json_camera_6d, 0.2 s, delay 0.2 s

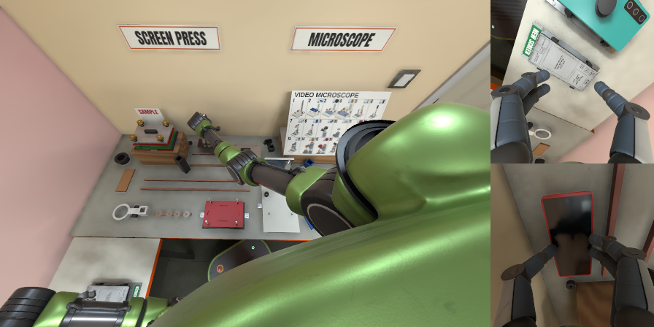R -219 -135 988, 0 52 85, 0 85 -52, 47, tips 0 -32 145, 12 33 147, -12 33 147. L -542 463 526, 0 52 85, -89 39 -24, 67, tips 0 43 145, 12 -41 147, -12 -42 146. Base. Camera 818, 0 -52 -85
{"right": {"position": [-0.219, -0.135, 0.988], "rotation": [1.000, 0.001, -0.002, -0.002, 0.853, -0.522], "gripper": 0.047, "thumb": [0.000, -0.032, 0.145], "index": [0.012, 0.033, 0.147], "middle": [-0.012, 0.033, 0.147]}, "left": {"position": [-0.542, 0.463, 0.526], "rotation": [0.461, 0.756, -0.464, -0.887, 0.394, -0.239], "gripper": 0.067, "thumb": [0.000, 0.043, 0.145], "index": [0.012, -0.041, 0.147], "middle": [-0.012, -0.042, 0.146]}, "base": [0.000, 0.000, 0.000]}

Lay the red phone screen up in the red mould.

{"right": {"position": [-0.219, -0.071, 0.905], "rotation": [0.995, -0.085, 0.050, 0.099, 0.850, -0.517], "gripper": 0.032, "thumb": [0.000, -0.021, 0.143], "index": [0.012, 0.025, 0.145], "middle": [-0.012, 0.025, 0.145]}, "left": {"position": [-0.541, 0.464, 0.525], "rotation": [0.461, 0.757, -0.463, -0.887, 0.394, -0.240], "gripper": 0.068, "thumb": [0.000, 0.043, 0.146], "index": [0.012, -0.042, 0.147], "middle": [-0.012, -0.041, 0.147]}, "base": [0.000, 0.000, 0.000]}
